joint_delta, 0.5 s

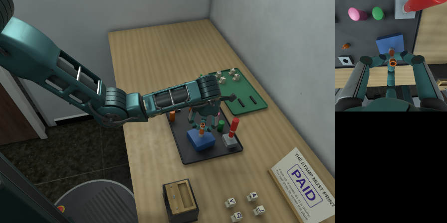R joints 36 28 78 34 -88 119, 497 -236 95, -3 -2 -100, -87 -49 4, 12, tips 0 -11 152, 14 8 152, -13 8 152. Torso joints 724. Base. Camera 52 -531 757, 45 49 -75, 73 -69 -1

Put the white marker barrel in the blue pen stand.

R500499494500506496503t500498500i501500500m499500500 B500500500
